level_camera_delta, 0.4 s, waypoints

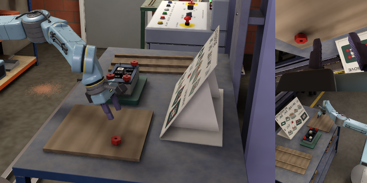R -81 538 969, 38 92 -6, 37 -9 93, 45. Base. Camera 615, 0 43 90, 100 0 0

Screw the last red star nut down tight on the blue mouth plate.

R510518413487477486500 B500500500
